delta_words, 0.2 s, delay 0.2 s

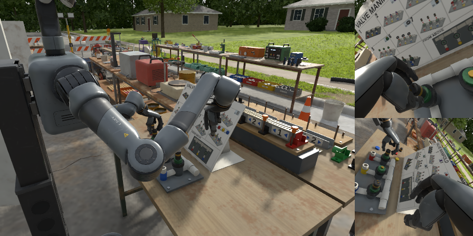R 134 388 798, 0 100 0, -12 0 99, 37, tips 16 20 123, 26 74 124, 6 74 125, -13 40 66. L -125 528 1077, 0 100 0, -72 0 -70, 37, tips 17 -20 124, 26 -74 125, 6 -74 124, -13 -41 67. Base. Camera 665, 0 39 92, 100 0 0

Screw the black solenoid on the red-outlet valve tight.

R right 0 open 1t499500500i500500501m500500500r500500500 L right 2 down 1 near 1 ccw 23t500500500i500499500m500500500r500500500 B500500500
